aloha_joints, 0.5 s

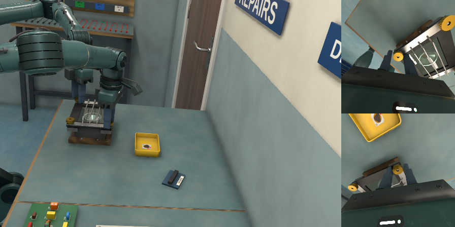R joints 110 26 -118 88 -69 73 78, 503 -125 90, -1 0 -100, -40 -92 1, 32. L joints 101 25 -101 104 98 -81 -76, 418 54 90, -1 -2 -100, 46 -89 1, 32. Torso joints 315. Base. Camera 358 -1065 623, 31 84 -45, 95 -28 13
[1.758, 0.436, -1.764, 1.812, 1.718, -1.407, -1.318, 0.29, 1.927, 0.449, -2.066, 1.531, -1.211, 1.275, 1.356, 0.29, 0.315, 0.000, 0.000, 0.000]

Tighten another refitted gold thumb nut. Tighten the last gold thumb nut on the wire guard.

[1.820, 0.423, -1.839, 1.814, 1.765, -1.348, -0.156, 0.29, 1.865, 0.475, -1.969, 1.535, -1.292, 1.339, 0.213, 0.29, 0.315, 0.000, 0.000, 0.000]
